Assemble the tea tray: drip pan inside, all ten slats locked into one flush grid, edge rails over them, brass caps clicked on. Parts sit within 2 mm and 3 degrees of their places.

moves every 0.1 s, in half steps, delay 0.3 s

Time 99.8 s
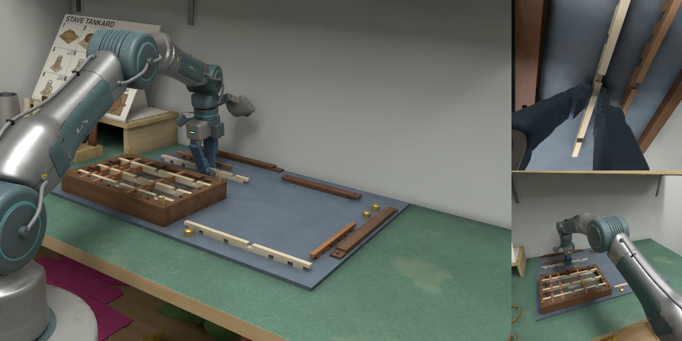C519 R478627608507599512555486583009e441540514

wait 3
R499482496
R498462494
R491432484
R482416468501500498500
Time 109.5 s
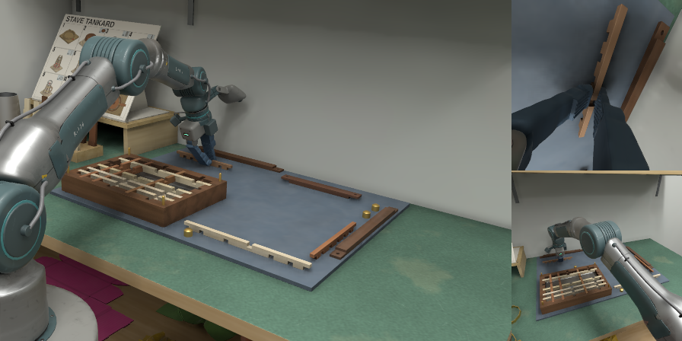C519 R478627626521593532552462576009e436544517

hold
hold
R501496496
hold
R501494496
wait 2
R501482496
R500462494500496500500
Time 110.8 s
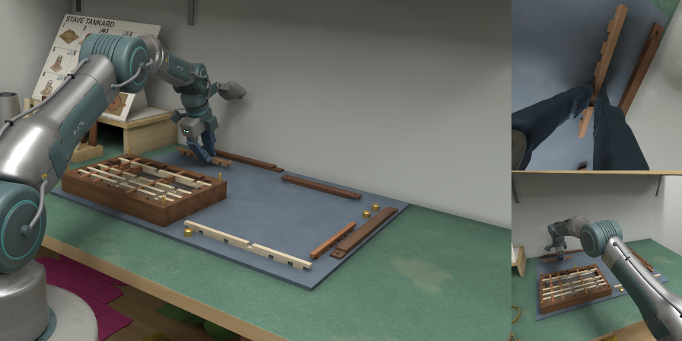C519 R478623626521592532551462577009e436542516

R481466389500434500500
R481482385500432500500
R481494383502430499500
R479498383501430502500
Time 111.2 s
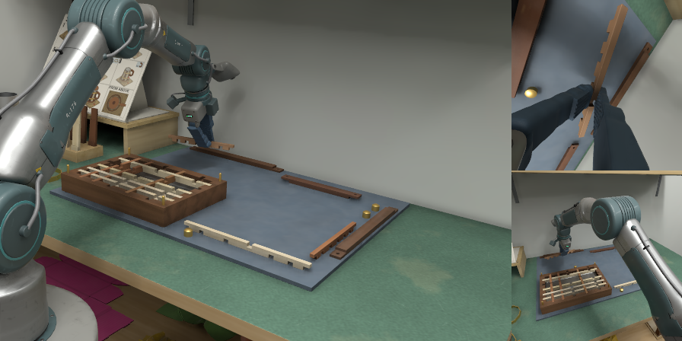C519 R476609613514592538528460587009e436522503

R478498381501430502500
R478498381501428502500
R478498381501428502500
R479500383501430502500
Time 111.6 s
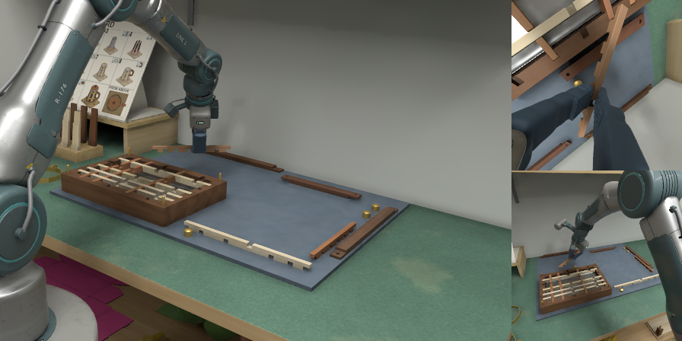C519 R472607589495590542482458589009e437507485

R481504391501434502500
R485510404501444502500
R489522439499464502500
R494528473496484501500
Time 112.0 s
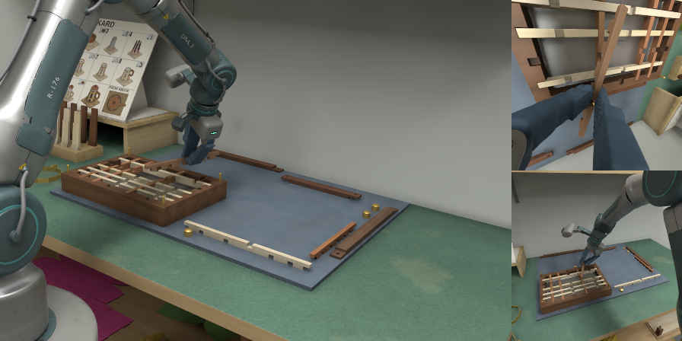C519 R467607565475590537441456567009e438500473

R498522492
hold
hold
hold
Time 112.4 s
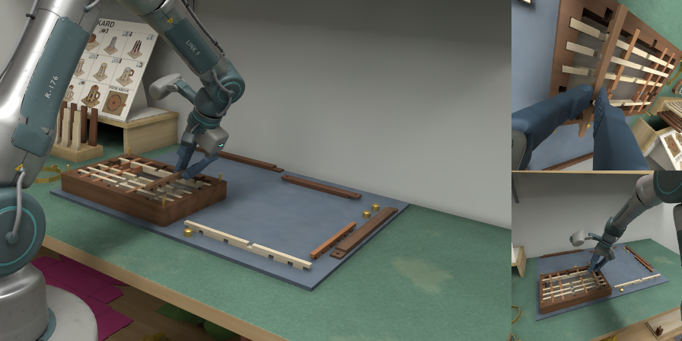C519 R465611551465589529425455548009e440499470

hold
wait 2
R498498501
hold
R498498501
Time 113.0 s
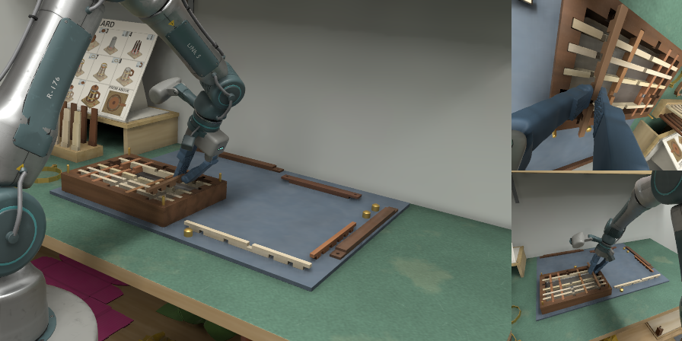C519 R465612551465589528425455549009e441500470

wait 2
R499500498499498498500
R499500498498498494500
R499502498496500493500
R498502499
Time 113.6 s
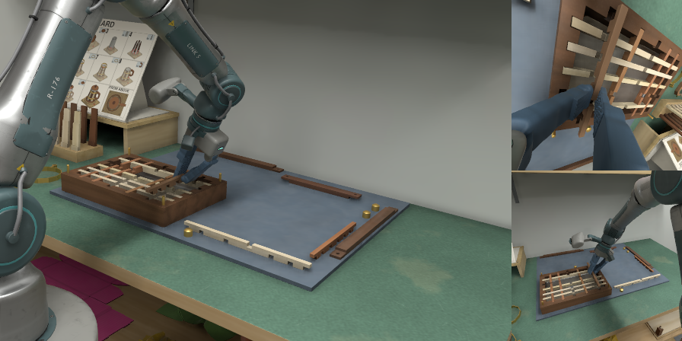C519 R465612552465589528425455549009e441500470

R499504498499500498500
R499506498
R499506498
R499506498
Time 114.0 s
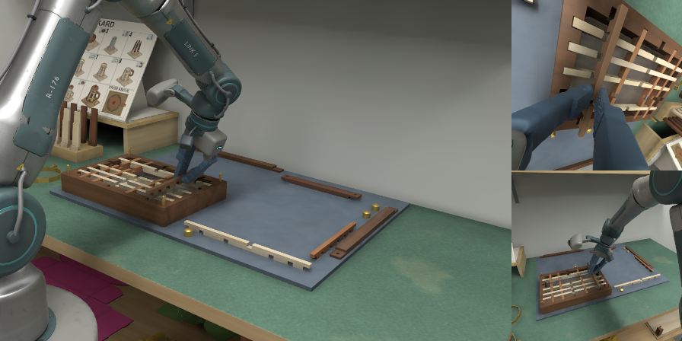C519 R465613552468591526423459549009e440500471

R499506498
R499506498
R498504499
R497504497
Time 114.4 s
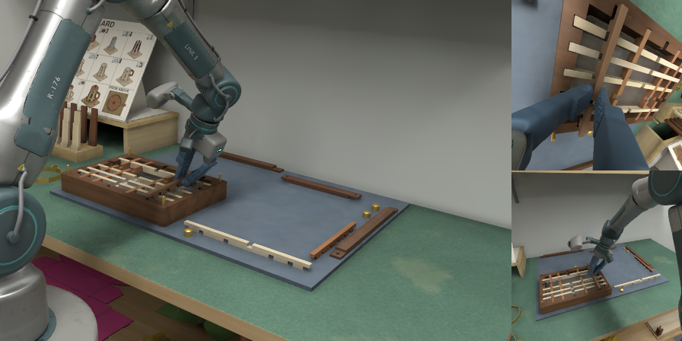C519 R465614552468591526423459549009e440500472

R496504495
R497506497497500503500
R499506498497500503500
R499508498495500504500
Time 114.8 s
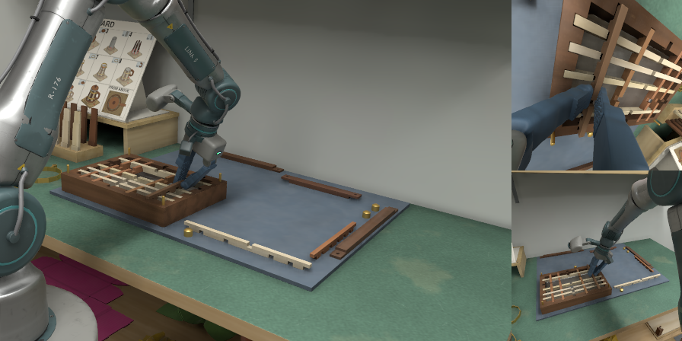C519 R465616552468591526423459549009e440500472

R499504498
hold
hold
hold
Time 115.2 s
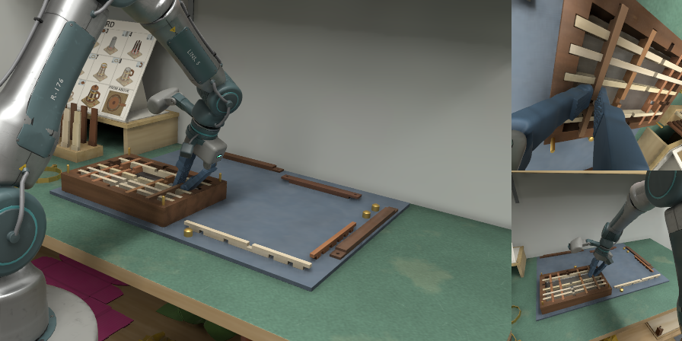C519 R465618551466591524424459550008e442502474

R498498499500500500510
R498498499500500500505
hold
R501498498
hold
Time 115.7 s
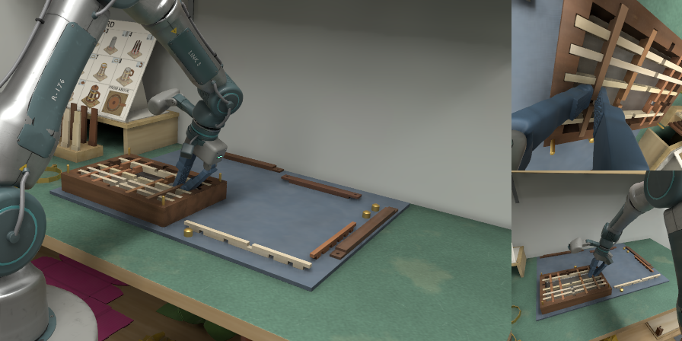C519 R465618551466591523424459550008e442502474

R498498499
hold
hold
hold
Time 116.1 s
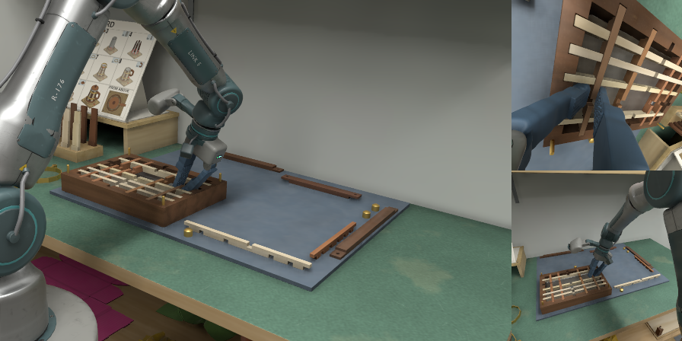C519 R465618551466591523424459550013e442502474

R500482500
R501470496498502499500
R513466480490514493500
R528474459479530485500
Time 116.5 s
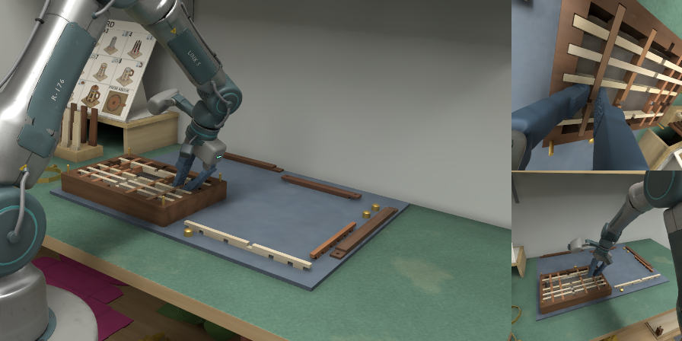C519 R464618551466591523424459550014e442502474

R542484442474544481500
R549494432471554479500
R555500424474560482500
R556500421479564485500
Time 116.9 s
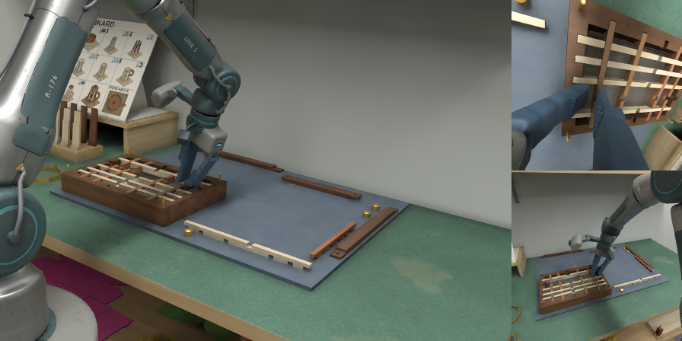C519 R468612546475595518430470565014e439499470

R558500419485566490500
R557498417490568493500
R555498416494570495500
R555498417499570498500
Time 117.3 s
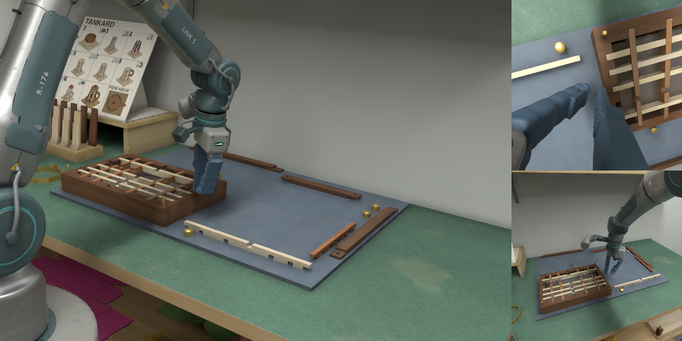C519 R480612531492599508463489592014e436496464

R556500419503568497500
R556502421505568496500
R550510427507562494500
R543518440506552492500
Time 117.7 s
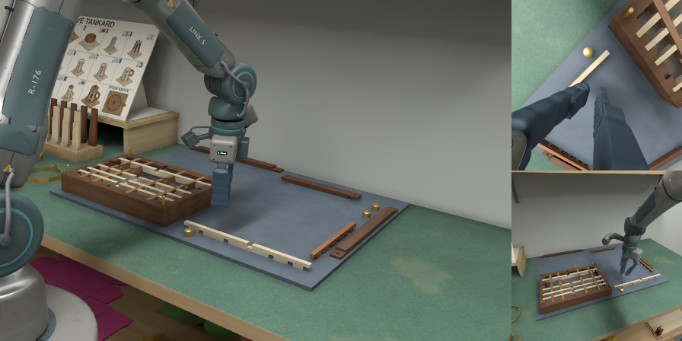C519 R492612514497600508513492599014e437493456

R528526461504534491500
R515528479500518494500
R504518491
R499504496499502498500
